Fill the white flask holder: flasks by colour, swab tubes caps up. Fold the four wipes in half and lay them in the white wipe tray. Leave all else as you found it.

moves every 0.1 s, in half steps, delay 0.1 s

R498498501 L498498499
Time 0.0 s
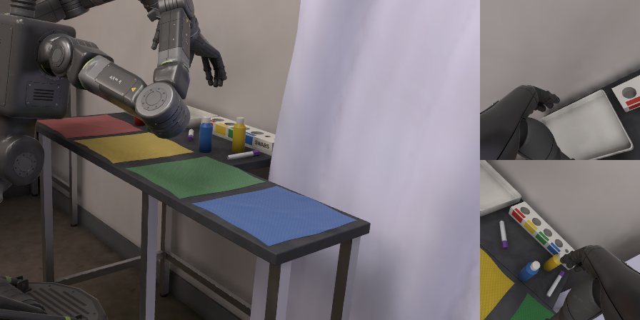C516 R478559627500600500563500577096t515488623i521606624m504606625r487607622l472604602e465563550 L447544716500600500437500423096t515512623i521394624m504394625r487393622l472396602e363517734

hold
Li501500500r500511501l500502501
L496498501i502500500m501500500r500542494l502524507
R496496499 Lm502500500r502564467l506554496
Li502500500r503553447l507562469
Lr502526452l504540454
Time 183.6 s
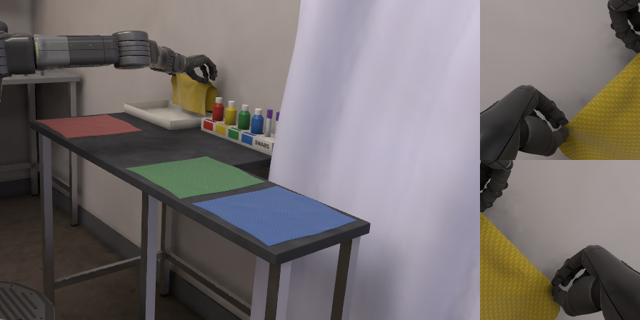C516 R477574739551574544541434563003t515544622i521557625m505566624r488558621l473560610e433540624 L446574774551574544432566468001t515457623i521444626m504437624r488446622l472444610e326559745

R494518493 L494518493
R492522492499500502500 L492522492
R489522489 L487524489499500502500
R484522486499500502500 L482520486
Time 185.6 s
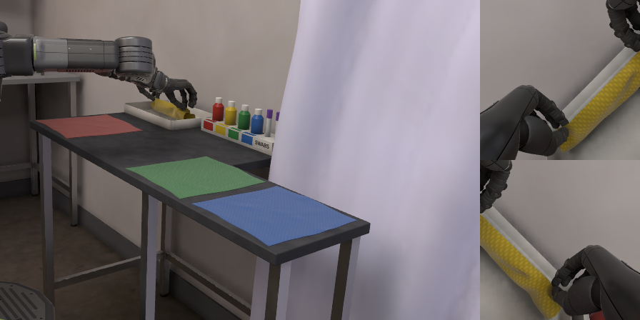C516 R460596724536588532551453572003t515544622i521557625m505566624r488558621l473560610e437543615 L430596759536588532422547460001t515457623i521444626m504437624r488446622l472444610e315565749

R481518484492500508500 L481520484494500508500e494502502
R481520482492500508500 L481520482494500508500
R481518484494500508500 L481520484492500508500
R484516486494500508500 L484516486494500508500
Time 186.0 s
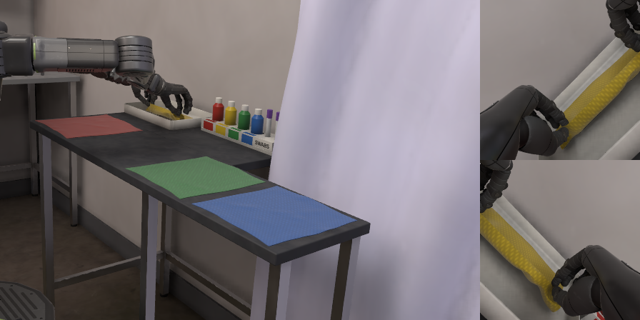C516 R456601721531591527554460574003t515544622i521557625m505566624r488558621l473560610e437543614 L426601756531591527419540457001t515457623i521444626m504437624r488446622l472444610e313566750

R486514487496500507500 L484514488496500507500
R489510490497500505500 L489508490495500505500
R492506494497500503500 L492504494
L497500497
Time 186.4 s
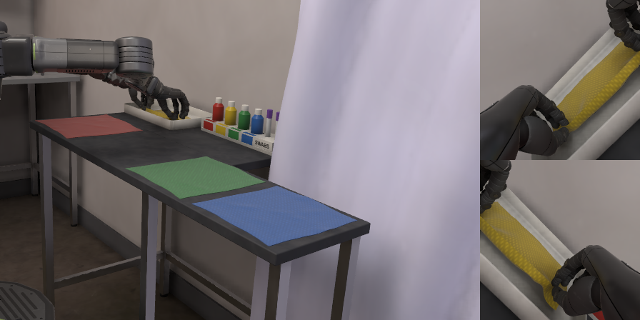C516 R454604719527593524555465575003t515544622i521557625m505566624r488558621l473560610e437543613 L423604754527593524417535456001t515457623i521444626m504437624r488446622l472444610e312566750

R498498499
hold
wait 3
R499496498502500499500t501503499i500496499m500502500r500503501l499503500 L498496501t501495498i500507498m500498501r499497501l499497501
R502496499t500486503i500510502m499510502r499515502l499514502 Lt500513502i501491501m500488502r499489502l498486502
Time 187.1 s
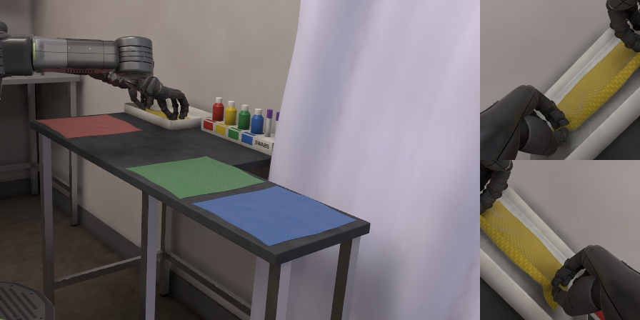C516 R453604719527594523555465576003t515544622i521557625m505566624r488558621l473560610e437543613 L423604754527593524417535456001t515457623i521444626m504437624r488445622l472444610e312566750

Rt500467503i500524501m499519501r500527501l499525501 L501494502t500532503i501474501m500481502r499470501l499471501
R500496500t500462503i500529501m500520501r500522500l499525499 Lt500537502i500469500m500477501r500468499l501470498
R500492500t500471500i500523499r501513499l501515498e499492504 L502492499t500528500i499478499l502483498
R500490500t500483499i500512499r500509499l502508497e499488504 L500490500t500516499i499487498m500491499l502491497
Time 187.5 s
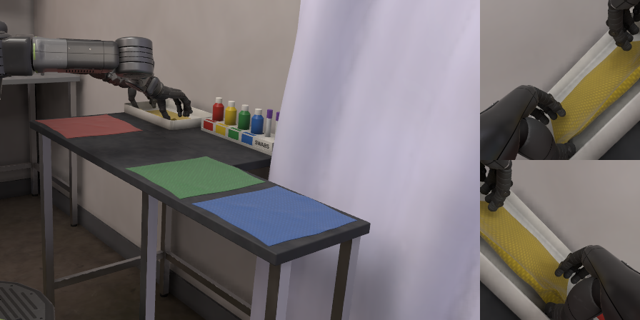C516 R454603719527593524555465575053t515515625i521581627m504586626r487582623l471585610e437543613 L424603754527593524418535456053t515485625i521419627m504416626r487416623l472415611e312566750

R500486500498500501500t500489499i500505499m500502500r500507499l501506498 L498486499498500501500t500511499
R498478499499500502500t500491499 L495478497499500502500t500508499
R495466495497500503500t500494499 L495468495497500503500t500506499
R492460492497500505500t500499500 L494460493497500505500t500504499e503472503
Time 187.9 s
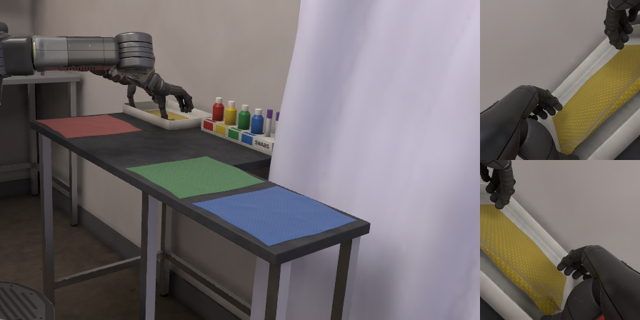C516 R454601719526594523556466576072t515502624i521589625m504589626r488590622l473591609e437541613 L423600754526594523417534455072t515497624i521411625m504411625r487410621l473412609e313565750

R492454492495500505500t500502500 L492454492495500505500t500499500e503468505
R489454490495500505500t500504501 L489454490496500507500t500497500e503468505
R484458486493500506500t500503500 L484458488494500508500t500496501
R481460484494500508500 L482460486493500506500
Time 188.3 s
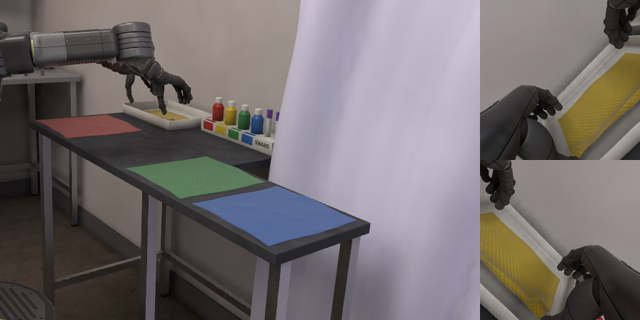C516 R452592717522595520557471577071t515503624i521589625m504589626r488590622l472591608e437534612 L422592752522596520416529454072t515498624i521410625m504411625r487410621l473412609e313559751

R489474489 L487474489
hold
hold
R498498501
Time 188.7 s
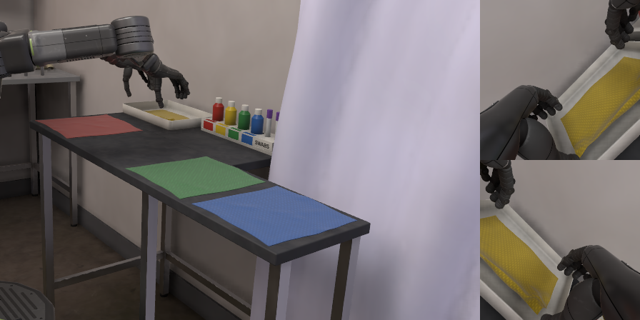C516 R450588715519597517558474578070t515504624i521589625m504589626r488590622l472591608e437531610 L419588751520596517415526454070t515496625i521410625m504411625r487410621l473412609e312556752

hold
R495496497 L495496495501500502500
R492496494 L492496492
R486496487499500502500 L484496488499500502500
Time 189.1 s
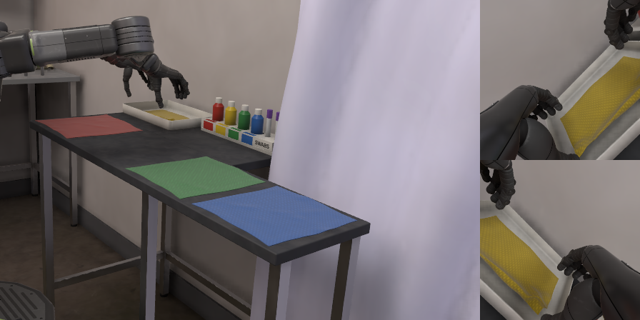C516 R450588715519597517558474578070t515504624i521589625m504589626r488590622l472591608e437531610 L419588750519597517415525454070t515496625i521410625m504411625r487410621l473412609e313556752

R476496481497500503500 L475496482497500503500
R464494474495500505500e499486490 L464496474495500505500
R452494467493500506500e499482488 L454496467494500508500
R446494460492500508500e500484484 L449494462494500508500
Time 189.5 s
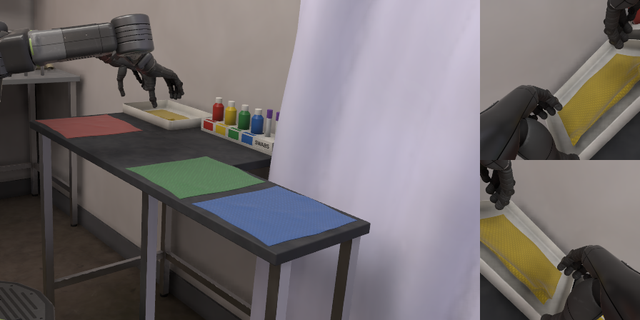C516 R444587711517597515558478578070t515504624i521589625m504589626r488590622l472591608e437529608 L414588746517598515414522453070t515496625i521410625m504411625r487410621l473412609e310556753

R444498459492500508500e501488481 L446496460494500508500
R446500459494500508500e500492485 L446500459494502508500
R446506459493500506500e501494487 L446506460494500508500
R446508460493500506500e501492487 L446506460494500508500
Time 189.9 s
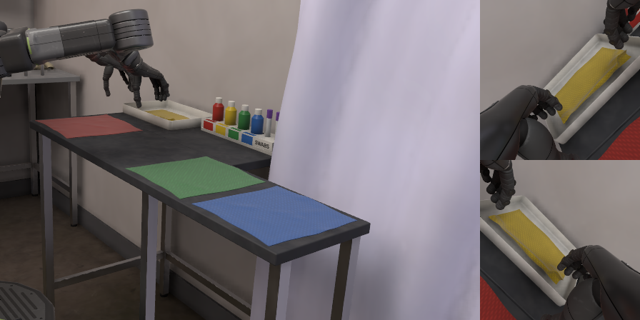C516 R433588703512599510560485579070t515504624i521589625m504589626r488590622l472591608e437526605 L402588738512599510413515453070t515496625i521410625m504411625r487410621l473411609e305555755

R446512460494500508500 L449510462494500508500
R448512460494500508500 L449514462494500508500
R450516459495500505500 L449518464495500505500
R448518460495498505500 L449516462495500505500e476502504
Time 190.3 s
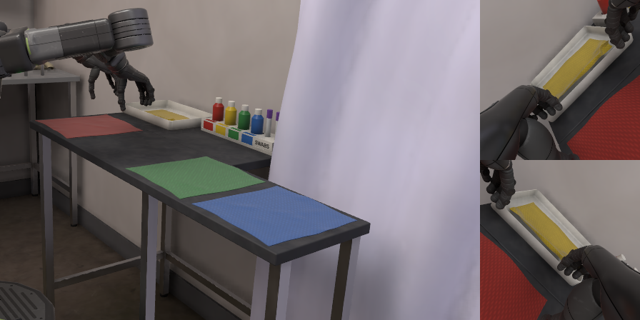C516 R422590694507600506560491579070t515504624i521589625m504589626r488590622l472591608e437526602 L392591730507600506413509452070t515496625i521410625m504411625r487410621l473411609e300556756

R448518460495498505500 L449516464495500505500e476500504
R448518458495500505500 L451518463496500507500
R448520458495500505500e499500502 L451520463496500507500
R450524461495500505500e500506506 L453522463495500505500
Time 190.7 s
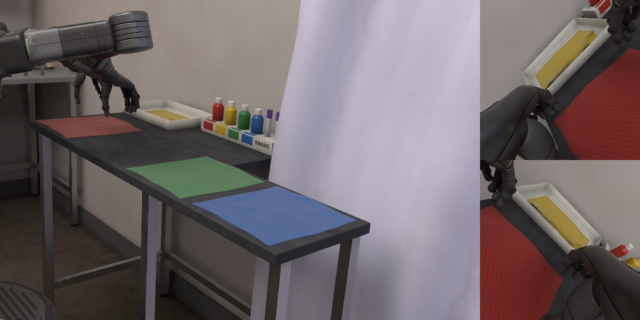C516 R411595686504600504560495580070t515504624i521589625m504589626r488590622l472591608e438527600 L381595723503600503413504452070t515496625i521410625m504411625r487410621l473411609e295557756

R456528466495500503500e501512510 L456528466497500505500
R466538472495500503500e503522512 L465536476497500503500
R482538486e503522512 L482538488
R492536494 L493536496
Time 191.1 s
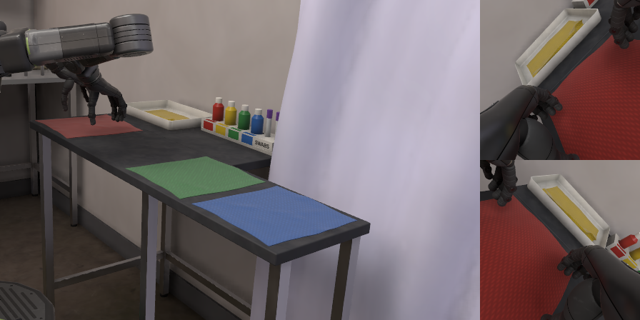C516 R403601680501600500560499580070t515504624i521589625m504589626r488590622l472591608e438529602 L373601717501600501413501451070t515496625i521410625m504411625r487410621l473411609e291559756

R500520500 L499520498
R499510498 L499512498
hold
hold
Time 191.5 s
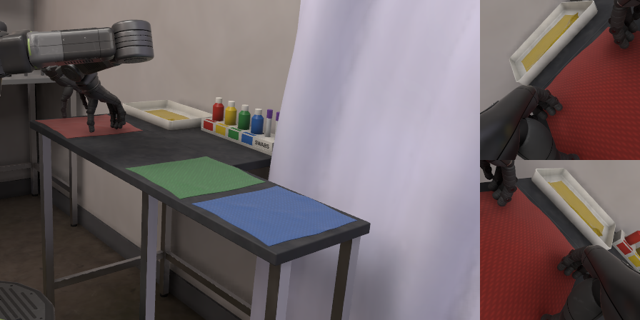C516 R403606679501600500560499580070t515504624i521589625m504589626r488590622l472591608e438533603 L373606717501600501413501451070t515496625i521410625m504411625r487410621l473411609e290562755

R500498500
hold
hold
R499502498 L499500498
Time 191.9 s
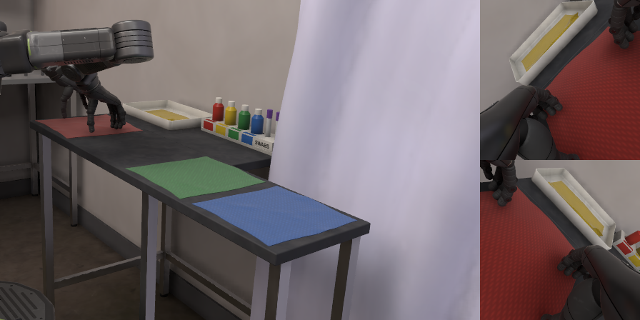C516 R403606680501600500560499580070t515504624i521589625m504589626r488590622l472591608e438533603 L373606717501600501413501451070t515496625i521410625m504411625r487410621l473411609e290562755

R499504498 L499504498
R499506498 L498506499
R499504498 L498506499
R498504499 L499504498
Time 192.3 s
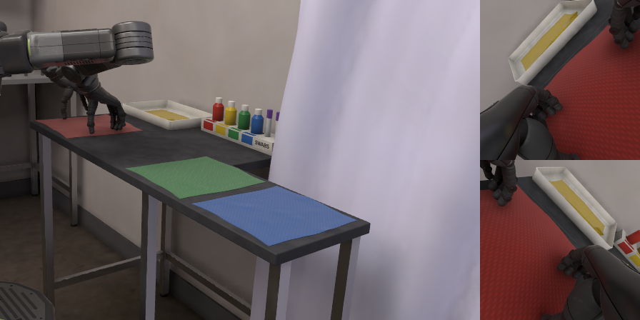C516 R403607680501600500560499580070t515504624i521589625m504589626r488590622l472591608e439534603 L373607717501600501413501451070t515496625i521410625m504411625r487410621l473411609e290563755

R498504499 L499504498
R499506498 L499506498
R499508498
R499506498
